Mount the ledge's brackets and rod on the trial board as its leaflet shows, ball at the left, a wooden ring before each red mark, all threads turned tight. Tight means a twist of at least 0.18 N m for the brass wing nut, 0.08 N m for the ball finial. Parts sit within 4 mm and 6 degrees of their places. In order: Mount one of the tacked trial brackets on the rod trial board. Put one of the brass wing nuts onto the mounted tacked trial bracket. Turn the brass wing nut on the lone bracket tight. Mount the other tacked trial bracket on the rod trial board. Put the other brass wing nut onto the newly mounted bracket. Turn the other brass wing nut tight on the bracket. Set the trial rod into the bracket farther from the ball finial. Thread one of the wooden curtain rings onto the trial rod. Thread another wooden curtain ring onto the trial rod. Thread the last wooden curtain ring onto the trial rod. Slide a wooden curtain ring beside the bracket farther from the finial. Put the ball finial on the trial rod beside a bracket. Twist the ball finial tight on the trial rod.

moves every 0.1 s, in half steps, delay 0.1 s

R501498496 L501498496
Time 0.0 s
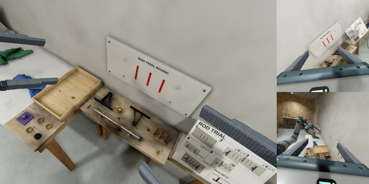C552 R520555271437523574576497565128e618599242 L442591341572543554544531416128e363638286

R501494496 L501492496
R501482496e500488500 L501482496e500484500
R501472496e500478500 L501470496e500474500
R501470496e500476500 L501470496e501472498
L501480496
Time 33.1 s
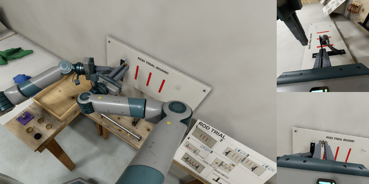C552 R502635391553500585585500447012e546616311 L493655400600500506500600500004e359673346

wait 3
L500494500
L502494501500500497500
R501498498 L503494505
R497502503 L507494508
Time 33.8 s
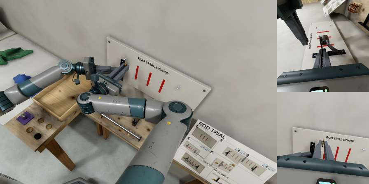C552 R502635391553500585585500447012e546616311 L493655401600500506500600500004e359673346

R494506508 L508494509
R485514519 L510496510
R479522527 L508496512
R471530536 L510496513
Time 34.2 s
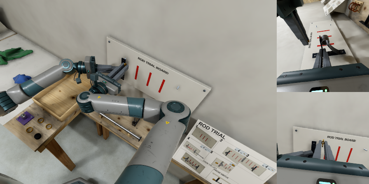C552 R501636393553500585585500447012e545617312 L494654403600499505501600500004e362673347

R470532540500498503500 L510496513
R473532543e463518517 L512496514
R480526541e470510515 L512496514
R493518538500500500500 L511496512
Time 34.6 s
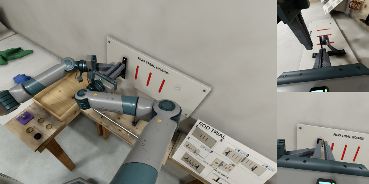C552 R496642400553500585585501447012e539621315 L496654406600500505501600500004e364672348

R501510534 L508496506
R506504525
R505500517
R504498508
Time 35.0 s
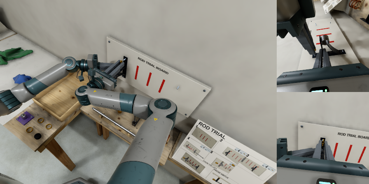C552 R496644406553500585585500447012e536621316 L497655407600500505501600500004e366672348

R503498503
hold
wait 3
R504498498
R506498502
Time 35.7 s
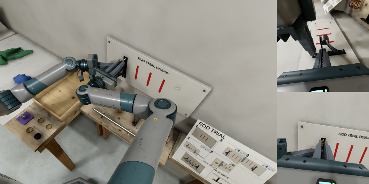C552 R496644407553500585585500447012e536621316 L497655407600500505500600500004e366672349

R509498505
R509498508
R510498510
R511498512
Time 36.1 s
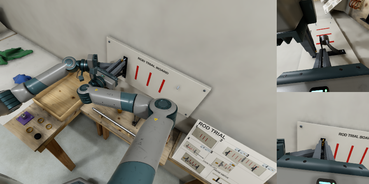C552 R497644408553500585585500447012e536621316 L497655407600500505500600500004e366672349

R512498514
R513498513
R511498512502500504500
R510498510507500511500
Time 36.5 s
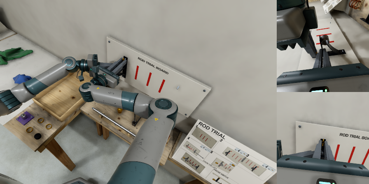C552 R499644411553500585585500447012e536621316 L497655407600500505500600500004e366672349

R508498506514500521500
R506498502521500532500
R506498502524500540500
R506496502526500541500
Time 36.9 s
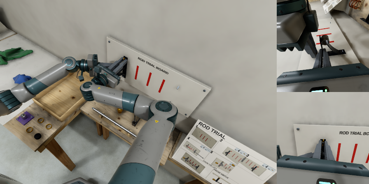C552 R499644412553500585584515448012e537623315 L497655407600500505500600500004e366672349

R506496502526500544500
R506498502527500543500
R506498502524500537500e499526492
R506498502519500531500
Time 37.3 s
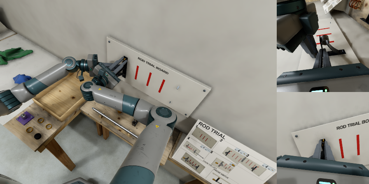C552 R499644412552501585578541452012e537629313 L497655407600500505500600500004e366672349

R504498501
R503498500507500511500
R503498497
R501498496
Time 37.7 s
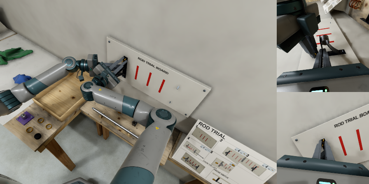C552 R499644412552500585573552455012e537632312 L497655407600500505500600500004e366672349

R501498493
hold
hold
hold
hold
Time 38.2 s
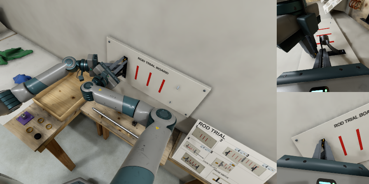C552 R499644412552500585573552455012e537632312 L497655407600500505500600500004e366672349

R502496494 L504496501500500500512
R504494495503502505500
R505494497521502535500
R505494497543502568500 L501500496
R505494497560502594500e487578472 L489498494
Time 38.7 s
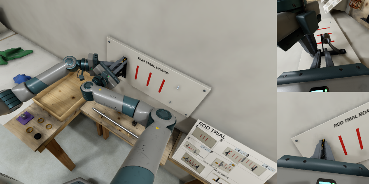C552 R499644412552501585570557457012e537633312 L497654408600500505500600500016e367672349

R505494497567502608500 L479498494
R505494497571502613500 L459500493503500500500
R505496497571502613500e469586465 L445502492504500501500
R505496497571502613500 L439504490513500503500
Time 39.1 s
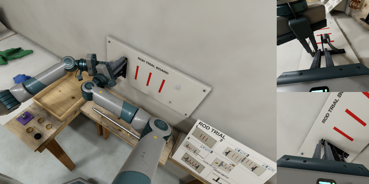C552 R499644412552501585527595483012e534646307 L494654407600499505501600500016e364672348

R505496497571502613500 L440508488522498505503
R505498497570502615500e453576465 L448514484532498505500
R505498497570500615500 L457520481541500507500
R505498497568500613500e447566467 L462524477547500509500
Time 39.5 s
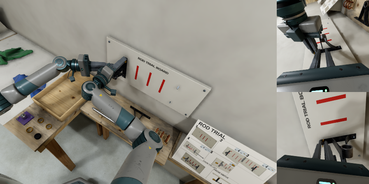C552 R499643412552500585465591522012e528660301 L484656406600501506499599510019e356673345

R505500497569500612500 L463526478550500512500
R505500497568502613500e437562470 L463528478548498513500
R505500497565502608532 L461530479549498516503
R504500495547502579500 L461530479547498518500
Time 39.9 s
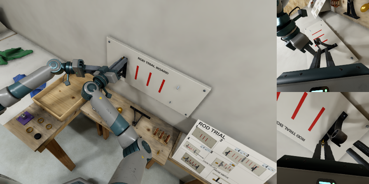C552 R499643412552499585422539548012e519671295 L478660403600505507493593536019e350675341

R501500496523500539500 L459530477546500519500
R499498494488500480500e517486508 L456532475544500522500
R501496496458500431500 L454534474544500525500
R503496497440500398500 L454536474542500528500
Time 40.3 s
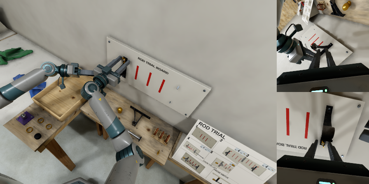C552 R500644412553500585415506552044e514675293 L471665400599513510484580558022e341674338

R501498498430500385500e565432537 L453536475539500531503
R503498497427500383500 L450538476537498534500
R503498497426500382500 L450538476534498538500
R503498497426500382500e553418540 L449540474530498539500
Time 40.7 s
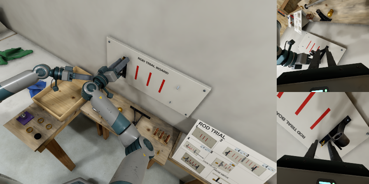C552 R500643412553499585438568539044e524666298 L463672396595526515471561574025e331670337

R503498497426500382500 L449538474527498543500
R503498497426500382500e542408541 L448540476522498546500
R503498497426500382500 L448540476519496546500
R503498497426500382500 L446538477515494548500
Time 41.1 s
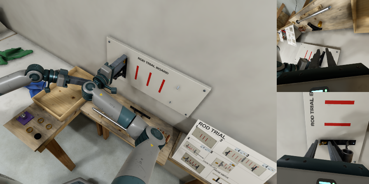C552 R499644412552500585497600502044e532653304 L455679393587544522459540582025e323665337

R503498497426500382500e523404539 L446538477512494548500
R503498497426500382500 L445538479510492549500
R503496497427500380500 L445536479507490549500
R503498497427500383500e504398537 L449534480504488549500
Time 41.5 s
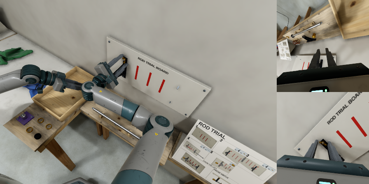C552 R499644412552500585558573464044e537638310 L446685389572563529448521583025e321662338

R503496497431502388463 L454530481504488547500
R503496497450502419500 L461524484501490537500
L470516489502494527500
R503498497488500483500 L483508492500496516500
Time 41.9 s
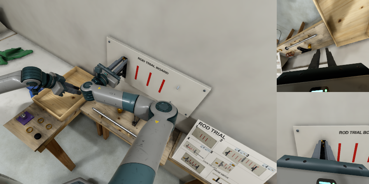C552 R500644412553499585585509448012e537622316 L438691387552578535440505580025e324661341

L492502494
R503498497498500499495
hold
hold
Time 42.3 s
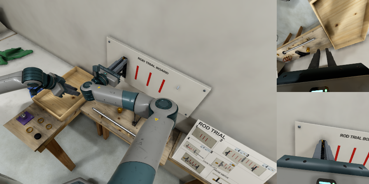C552 R500644412553500585585500447012e537620316 L435692386546581536438500579025e325660343

R503498497523500539500
R503498497545500575500
R503498497564500605500e501590470
R503498497571500616500
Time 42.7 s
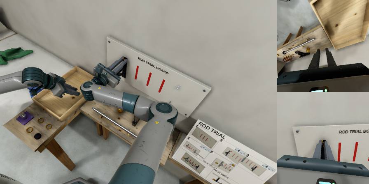C552 R500644412553500585582527449012e537625315 L436692386546581536438500579025e325660343

R503498497573500620500
R503498497573500620500e483596463
R503498497574500618500
R503498497574500618500
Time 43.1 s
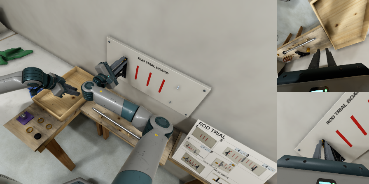C552 R500644412552500585542587474012e536641309 L436692386546581536438500579025e325660343

R503498497573500620500e463588466
R503498497573500620500
R503496497573500620500e454578468
R503496497573500620500
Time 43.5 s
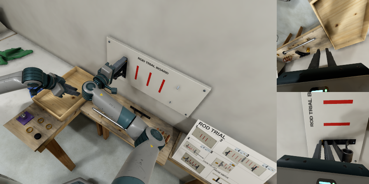C552 R500644412552500585478597514012e531655303 L435692386546581536438500579025e325660343

R503496497573500620500e442572467
R503496497573500620500
R503496497571502619500e433564469
R503496497569502612532
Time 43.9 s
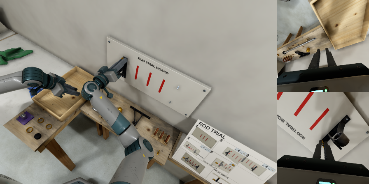C552 R500644412552500585426550545012e522668297 L436692386546581536438500579025e325660343

R503496497550502581500
R503496497529500547500
R501502496
R501500496500500500500e506496502
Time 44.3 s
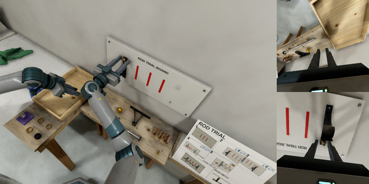C552 R500643412553500585415501553044e513676293 L435692386546581536438501579025e325660343

R501498496479500463500e527478514
R500498497455500425500
R501498496438500399500e562444532
R503500497429500387500
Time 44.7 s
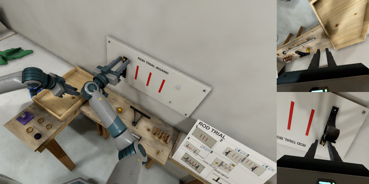C552 R500643412553500585418527551044e516674294 L436692386546581536438500579025e326660343

R503498497427500383500e565426537
R503498497426500382500
R503498497426500382500e554418538
R503498497426500382500
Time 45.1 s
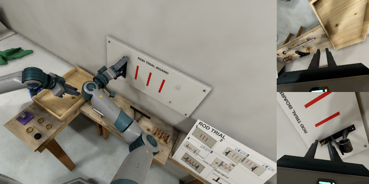C552 R500643412553500585457587527044e526663300 L436692386546581536438500579025e325660343

R503498497426500382500e543410539
R503498497426500382500
R503496497427500380500
R503498497426500382500e524406537
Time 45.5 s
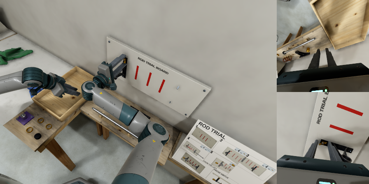C552 R500644412553500585522597486044e533649306 L436692386546581536438500579025e325660343

R503498497427500383500
R503498497427500383500
R503498497426500382500e503396538
R501496496429500387500
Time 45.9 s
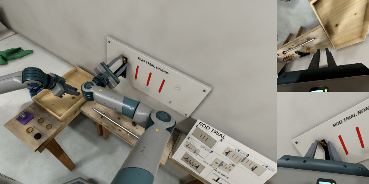C552 R500644412552500585574550455044e537634311 L436692386546581536438500579025e325660343

R503496497450500419500
R504498495472502455500
hold
R503498497495500496463
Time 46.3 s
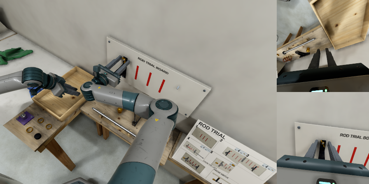C552 R500644412552499585585501448044e537621316 L435692386546581536438500579025e325660343

hold
hold
hold
R501496496505500507500
R501496496524500537500
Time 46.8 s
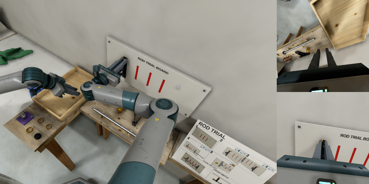C552 R500644412552500585585500448012e537621316 L436692386546581536438500579025e325660343

R501496496546500573500
R501496496562500601500e500586472
R501496496570502615500
R501496496571502619500
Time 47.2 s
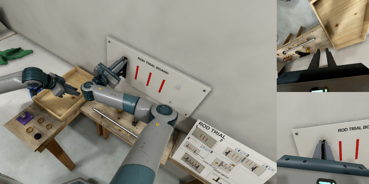C552 R500644412552500585580536451012e537629313 L436692386546581536438500579025e325660343

R501496496574502618500e482596465
R501496496574500618500
R501496496574500618500
R501496496574500618500e463590463
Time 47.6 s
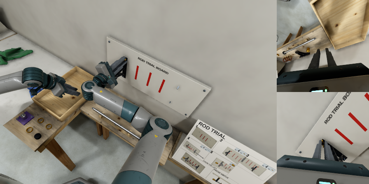C552 R500644412552500585535591478012e535644307 L436692386546581536438500579025e325660343

R501496496574502618500
R501496496573502620500e453580465
R501496496573500620500
R501498496573500620500e445572466
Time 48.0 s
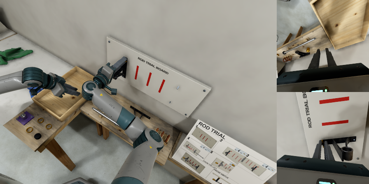C552 R500644412552500585470594518012e529659301 L436692386546581536438500579025e325660343

R501498496574500618500
R501498496574500618500e434564467
R501498496571500613532
R501498496550500581500
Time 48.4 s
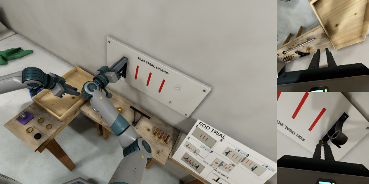C552 R500644412552500585423541548012e519671296 L436692386546581536438500579025e325660343

R501498496529500547500
R503500497511500519500
R503498497500500500500
R501498496478500464500e524478514
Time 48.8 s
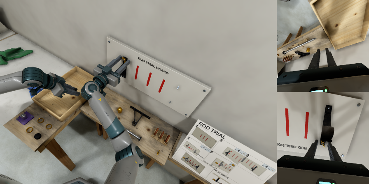C552 R500643412553500585415500553044e513676292 L435692386546581536438500579025e325660343

R501498496456500427500
R501496496438500399500e563442533
R503498497429500387500
R503498497427500383500e563426540
